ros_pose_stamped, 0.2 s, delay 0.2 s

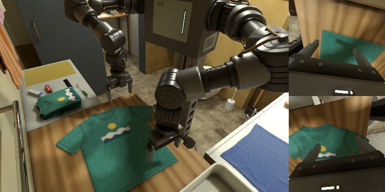R 414 -63 992, 0 1 -100, -99 13 0, 110. L 504 307 985, 0 0 -100, 97 -23 -1, 110. Base. Camera 799 502 1513, -56 -56 -62, -71 70 0
right_pose: {position: {x: 0.4141, y: -0.0625, z: 0.9924}, orientation: {x: -0.661, y: 0.751, z: 0.002, w: 0.001}}
right_gripper: {position: 0.1100}
left_pose: {position: {x: 0.5037, y: 0.3070, z: 0.9852}, orientation: {x: -0.784, y: -0.620, z: 0.001, w: 0.002}}
left_gripper: {position: 0.1100}
base: {forward: 0.0000, left: 0.0000, turn_left: 0.000}

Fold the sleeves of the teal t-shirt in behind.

right_pose: {position: {x: 0.4129, y: -0.0674, z: 0.9849}, orientation: {x: -0.619, y: 0.785, z: 0.001, w: 0.001}}
left_pose: {position: {x: 0.5033, y: 0.3072, z: 0.9845}, orientation: {x: -0.784, y: -0.620, z: 0.001, w: 0.003}}
base: {forward: 0.0002, left: 0.0000, turn_left: 0.000}
